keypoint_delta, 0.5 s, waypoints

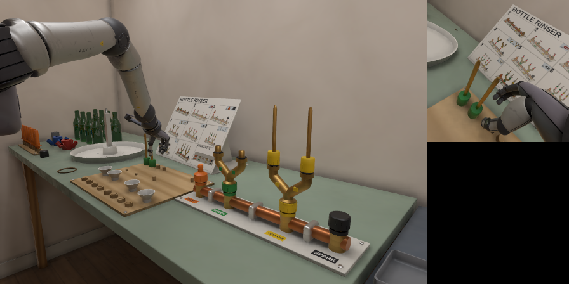R -222 256 1067, -24 95 19, 61 0 79, 38, tips 13 14 105, 20 64 105, 5 65 106, -8 34 55. Base. Camera 318, 0 20 98, 100 1 0

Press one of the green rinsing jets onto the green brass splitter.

R481532514498499497503499504t500500500i500500500m500500500r500500500 B500500500
